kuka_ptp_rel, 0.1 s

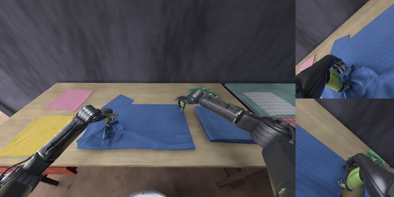R joints 70 42 -79 78 51 -55 44, 630 -246 836, 0 1 -100, 100 1 0, 33, tips 15 23 124, 21 71 126, 4 71 125, -12 72 121, -27 74 109. L joints 29 42 -31 113 31 -82 38, 497 237 843, -1 0 -100, -100 1 1, 32, tips 15 -24 124, 21 -70 125, 4 -70 125, -13 -70 122, -27 -72 109. Torso joints 391. Base. Head 0 40. Camera 108 0 1369, 76 0 -64, 0 -100 0

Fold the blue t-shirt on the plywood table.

L: PTP_REL {A1 1.54, A2 -0.25, A3 0.12, A4 -0.73, A5 0.56, A6 -1.02, A7 -0.48}
L: GRIP(31.8)
